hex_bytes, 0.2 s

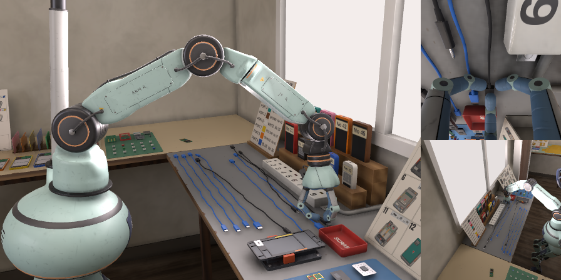R 282 512 923, 6 97 -22, 97 -10 -22, 17, tips 0 -16 133, 14 8 133, -14 8 131. Base. Camera 515, -1 29 96, 100 4 0

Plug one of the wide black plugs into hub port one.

8067F782A800800800E0F800800800800800800800800800800800800
